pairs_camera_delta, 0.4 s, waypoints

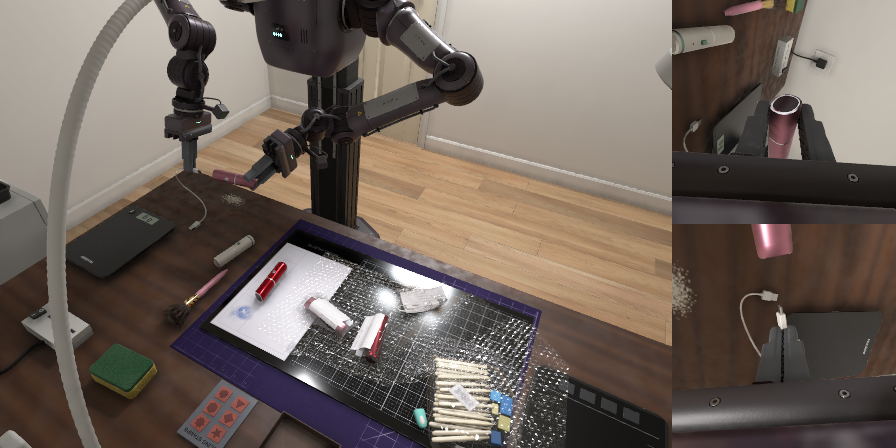R -343 -137 1012, -13 89 44, -32 38 -87, 0. L -192 -99 984, -67 68 -31, -5 -46 -88, 26. Camera 716, 1 -77 -63

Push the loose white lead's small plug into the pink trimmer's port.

R: position x=+26 y=+4 z=-9 rotation rx=-0.2 ry=-3.7 rz=-1.1 grip=-1 | L: position x=-1 y=+0 z=+1 rotation rx=+0.0 ry=+0.0 rz=+0.1 grip=-25
